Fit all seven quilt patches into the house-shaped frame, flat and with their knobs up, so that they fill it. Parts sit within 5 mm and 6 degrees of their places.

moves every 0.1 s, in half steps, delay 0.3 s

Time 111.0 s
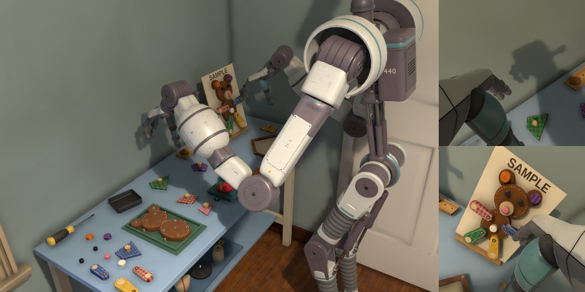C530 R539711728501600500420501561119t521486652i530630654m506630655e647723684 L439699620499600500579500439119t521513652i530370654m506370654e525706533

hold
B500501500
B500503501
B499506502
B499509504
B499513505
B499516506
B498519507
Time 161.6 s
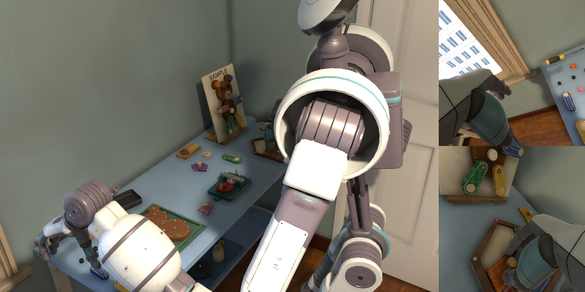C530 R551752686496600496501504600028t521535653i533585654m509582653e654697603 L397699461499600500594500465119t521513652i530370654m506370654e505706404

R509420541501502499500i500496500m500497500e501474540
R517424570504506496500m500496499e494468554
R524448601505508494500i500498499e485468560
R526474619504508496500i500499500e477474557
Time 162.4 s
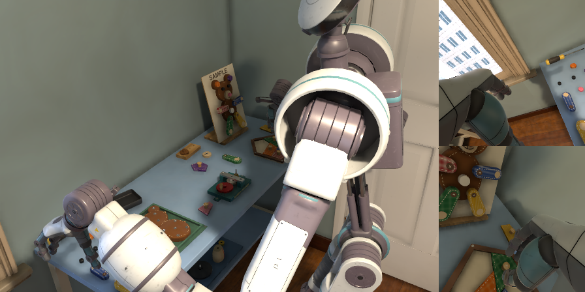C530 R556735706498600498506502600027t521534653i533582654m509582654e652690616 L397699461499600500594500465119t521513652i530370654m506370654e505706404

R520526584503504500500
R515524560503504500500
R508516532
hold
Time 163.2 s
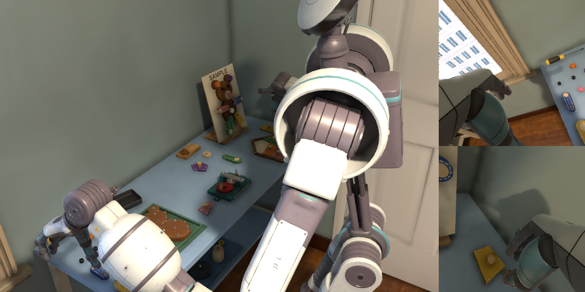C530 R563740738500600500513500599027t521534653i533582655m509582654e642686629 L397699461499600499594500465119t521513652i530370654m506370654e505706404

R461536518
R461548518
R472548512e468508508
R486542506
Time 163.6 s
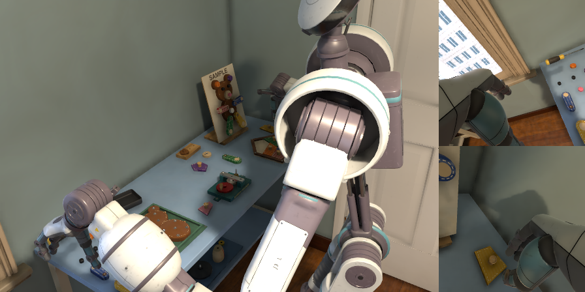C530 R562742739500600500513500599027t521534653i533582655m509582654e640686630 L397699461499600500594500465119t521513652i530370654m506370654e505706404

R494528503
hold
hold
hold
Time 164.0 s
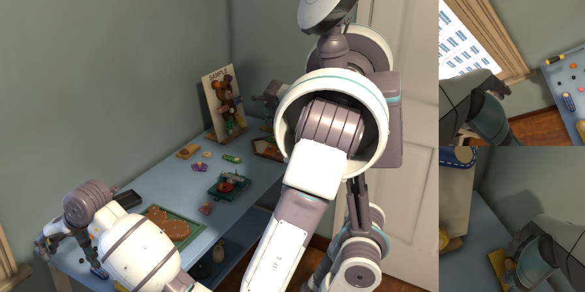C530 R555751742500600500512500599027t521534653i533582655m509582654e633688632 L397699461499600499594500465119t521513652i530370654m506370654e505706404

hold
Rt500502500i500497500m500498500
R500500503t500505500i500494500m500496500
Ri500494500m500496500
Rt500504500i500494500m500495500
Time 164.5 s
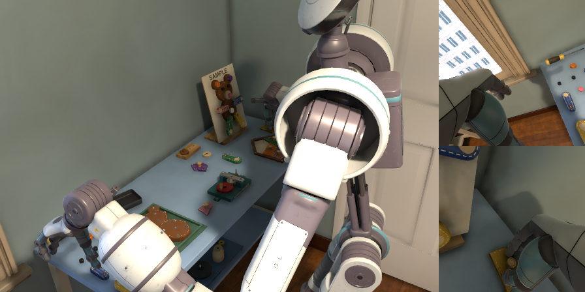C530 R555753742500600500512500599027t521535653i533581655m509582654e632689631 L397699461499600499594500465119t521513652i530370654m506370654e505706404

Rt500504500i500494500m500496500
Rt500504500i500494499m500495500
Rt500499500i500498499m500495500
R500496500m500495500
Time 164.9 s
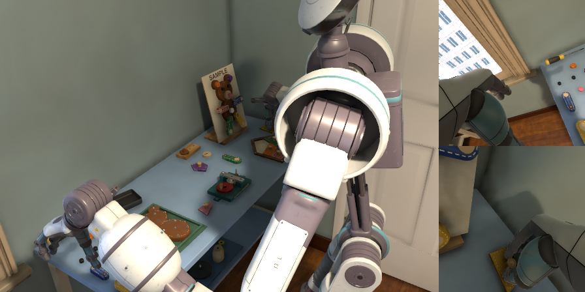C530 R555753742500600500512500599015t522540653i533574655m509576654e632689632 L397699461499600499594500465119t521513652i530370654m506370654e505706404

R501470496500498500500t500503499i500498499m500501500
R501444490500490500500t501508498i500496499m500501499
R502436480500468500500t501511498i499496499m500499499
R502446472500444500500t501509498m500497499
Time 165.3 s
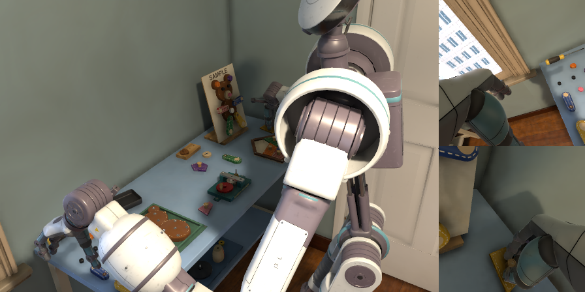C530 R555753742500600500512500599012t521539654i534572654m509571655e632689632 L397699461499600499594500465119t521513652i530370654m506370654e505706404

R504460466500432500500i499494499
R503470465500428500500t501508498i499493498m500497498
R503482462497426500500t501509498
R501486460499426501500
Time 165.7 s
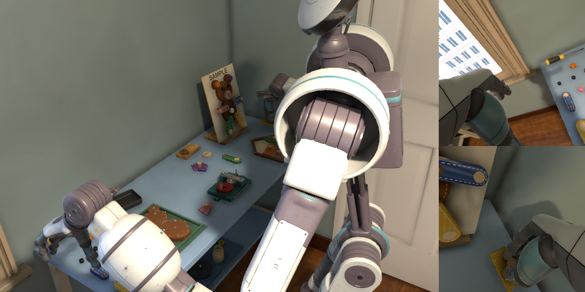C530 R556741738500600501486499599010t521542653i534572655m509572654e642683632 L397699461500600500594500465119t521513652i530370654m506370654e505706404

R503490459499426501500
R505494456499426501500
R504494457499426501500
R504498457497428500500
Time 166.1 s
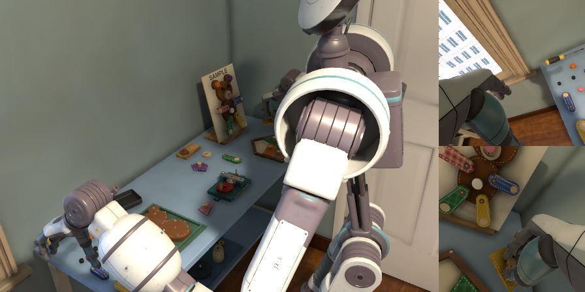C530 R556737730500600501439499579009t521542653i534571655m509572653e655670633 L397699461499600500594500465119t521513652i530370654m506370654e505706404

R503500459497428500500
R504502457497426500500
R503502456499426501500
R504500457497426500500
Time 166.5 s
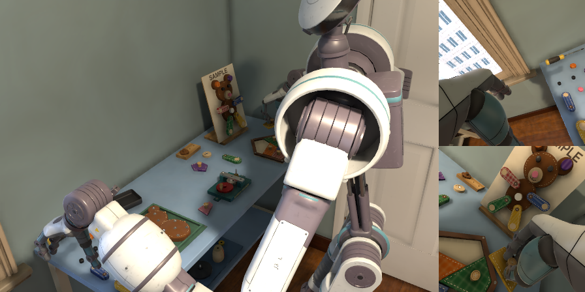C530 R557736721501600501408500539009t521542653i534571655m509572653e661660636 L397699461499600500594500465119t521513652i530370654m506370654e505706404

R507502457497426500500
R508500459497426500500t503509497
R511502459497426500500
R513500460499426499500e469478534
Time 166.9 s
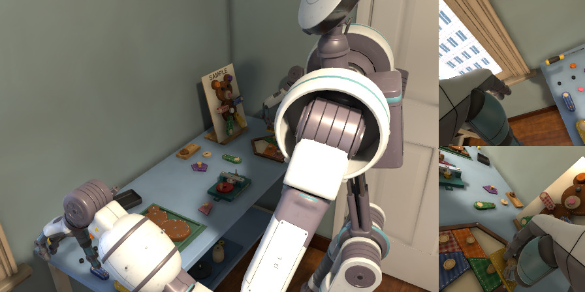C530 R558736712500600501401500488009t521542653i534571655m509572653e658660638 L397699461499600499594500465119t521513652i530370654m506370654e505706404

R520502461499426499500e472468536
R527502468497426497500e472468534
R536502479497426497500e467470535
R539500490499426499500e467466535
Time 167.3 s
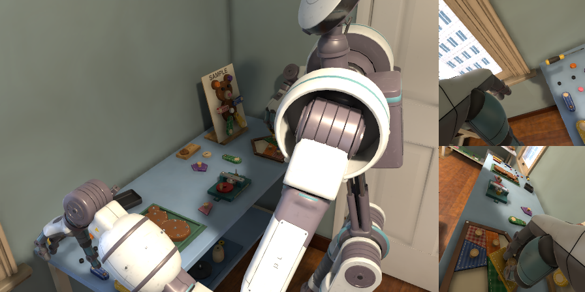C530 R560736704499600501420500440009t521542653i534571655m509572653e652658643 L397699461499600499594500465119t521513652i530370654m506370654e505706404

R542508498499428499500
R540514504499428499500
R536530506500436497500
R526542505500448497500
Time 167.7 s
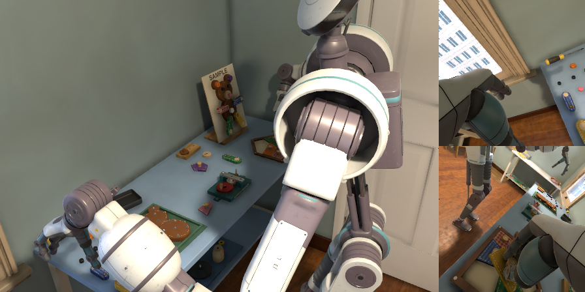C530 R567736700499600500460500408009t521542653i534571655m509572653e647652649 L397699461499600499594500465119t521513652i530370654m506370654e505706404

R514552502500468497500
R504548501
R501530499
hold
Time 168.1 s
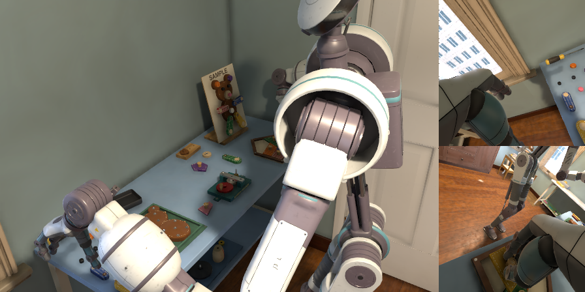C530 R573743701499600500501500400009t521542653i534571655m509572653e640649654 L397699461499600499594500465119t521513652i530370654m506370654e505706404

R500500500
hold
hold
hold
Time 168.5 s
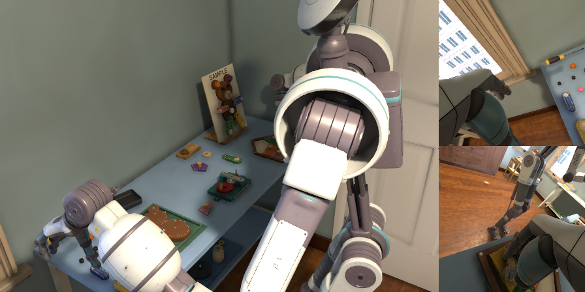C530 R573748701500600500503500400009t521542653i534571655m509572653e637652654 L397699461499600499594500465119t521513652i530370654m506370654e505706404

R503502503503506494500
R503504506504510490500
R502506504
R500508503500504497500
R499508501
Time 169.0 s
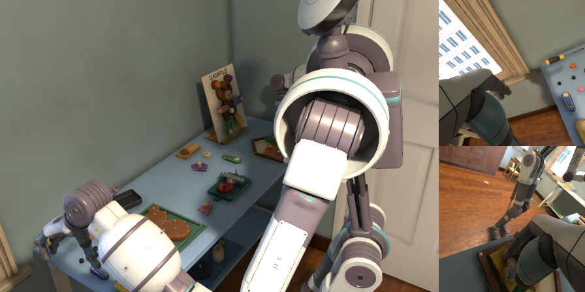C530 R574748701501600500502500400009t521542653i534571655m509572653e637652654 L397699461499600499594500465119t521513652i530370654m506370654e505706404

R500508500
R501508499
R500508500i498493498m500498500
R499508501
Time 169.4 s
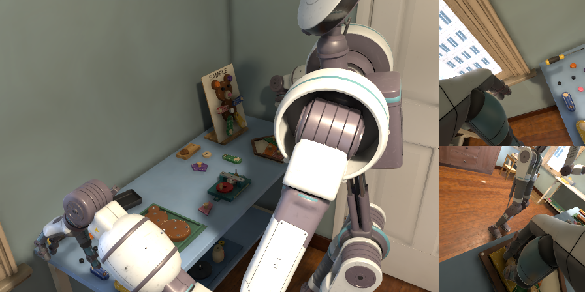C530 R574750702505600501498501400009t521542653i534571655m509572653e636653654 L397699461499600499594500465119t521513652i530370654m506370654e505706404

R500508500
R500504500
hold
hold
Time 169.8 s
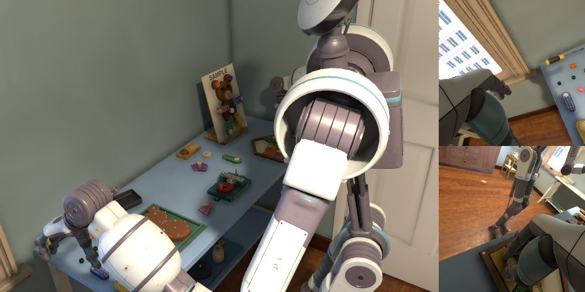C530 R574751702505600501498501400009t521542653i534572655m509572654e635654654 L397699461499600499594500465119t521513652i530370654m506370654e505706404

Rt501505499i499497499m500499500
Rt500501500i500499500m500499500
Rt500499500i500501500m500501500
hold
Rt500499500i500502500m500502500
Ri500502500m500502500
Rt500495500i500506500m500506500
Rt501492499i500511499m500510500
Rt501491500i500512500m500510501
Ri499509500m500508501
